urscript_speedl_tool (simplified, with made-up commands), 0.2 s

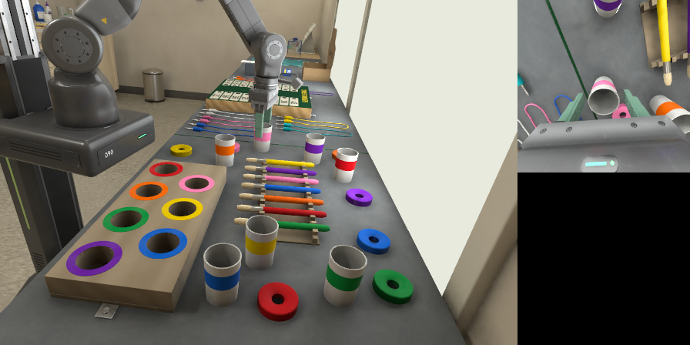R 33 318 902, 0 100 0, -30 0 -96, 72. Camera 382, 3 46 89, 100 -7 0

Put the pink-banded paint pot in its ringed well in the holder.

speedl(in_tool([0.000, 0.000, 0.000, 0.02, 0.02, 0.00]), a=5)
rq_move(144)
